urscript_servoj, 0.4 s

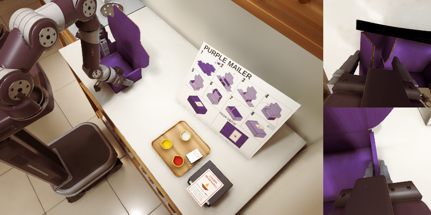R joints -19 65 18 114 21 -53 -1, 441 -124 32, 60 -9 -80, 0 -99 11, 19. L joints -5 48 33 83 21 16 -15, 449 133 52, 1 -10 -99, 0 -99 10, 94. Torso joints 804. Base. Camera 167 -734 917, 30 39 -87, 78 -62 -1
servoj([-0.3304, 1.1398, 0.3070, 1.9896, 0.3586, -0.9202, -0.0198]) # right
rq_move(204) # right
servoj([-0.0880, 0.8368, 0.5715, 1.4517, 0.3688, 0.2841, -0.2673]) # left
rq_move(0) # left
set_torso([0.804])
set_base([0.000, 0.000, 0.0000])

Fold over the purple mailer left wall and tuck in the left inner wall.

servoj([-0.3368, 1.1580, 0.3123, 1.9760, 0.3715, -0.9454, -0.0225]) # right
servoj([-0.0794, 0.7567, 0.6254, 1.4360, 0.5616, 0.3618, -0.4529]) # left
set_base([0.000, 0.000, -0.0002])
